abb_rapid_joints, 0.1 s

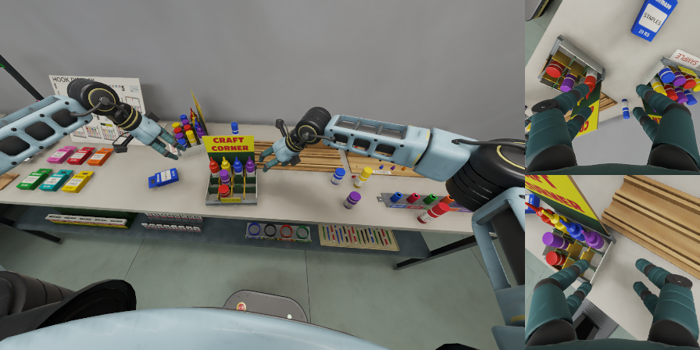R joints 91 23 -99 88 -92 53 -60, 541 37 153, 24 41 -88, 61 -77 -19, 62, tips 18 -39 131, 19 39 131, -19 39 131, -19 -39 131. L joints 83 82 -80 104 -85 70 75, 509 370 208, 35 -23 -91, 58 81 2, 62, tips 18 39 131, 19 -39 131, -19 -39 131, -19 38 131. Torso joints 663. Base. Camera 129 13 597, 62 9 -78, 15 -99 0
T_ROB_R: MoveAbsJ [91.0,22.6,-98.8,87.7,-91.7,53.2,-60.0], vmax, fine, tool0;
T_ROB_R: g_MoveTo 61.6;
T_ROB_R: Set_thumb [18.3,-39.0,131.1];
T_ROB_R: Set_index [18.6,38.8,131.3];
T_ROB_R: Set_middle [-18.6,38.9,130.9];
T_ROB_R: Set_ring [-18.6,-39.0,130.9];
T_ROB_L: MoveAbsJ [83.4,81.9,-79.7,103.5,-85.1,69.8,75.0], vmax, fine, tool0;
T_ROB_L: g_MoveTo 61.8;
T_ROB_L: Set_thumb [18.3,39.3,131.2];
T_ROB_L: Set_index [18.6,-38.7,130.9];
T_ROB_L: Set_middle [-18.6,-38.7,130.8];
T_ROB_L: Set_ring [-18.6,38.4,131.2];
Set_torso [663.2];
Set_base [0.0,0.0,0.0];

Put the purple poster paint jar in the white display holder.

T_ROB_R: MoveAbsJ [90.4,28.5,-97.7,87.6,-83.0,59.2,-58.4], vmax, fine, tool0;
T_ROB_R: g_MoveTo 62.0;
T_ROB_R: Set_thumb [18.4,-39.3,131.0];
T_ROB_R: Set_index [18.6,39.6,131.3];
T_ROB_R: Set_middle [-18.6,38.9,130.8];
T_ROB_R: Set_ring [-18.6,-38.9,131.0];
T_ROB_L: MoveAbsJ [85.8,81.0,-77.7,95.6,-81.1,79.6,63.7], vmax, fine, tool0;
T_ROB_L: g_MoveTo 61.3;
T_ROB_L: Set_thumb [18.3,39.0,131.2];
T_ROB_L: Set_index [18.6,-38.4,130.9];
T_ROB_L: Set_middle [-18.6,-39.0,130.8];
T_ROB_L: Set_ring [-18.6,38.5,131.0];
Set_base [0.2,0.1,0.0];
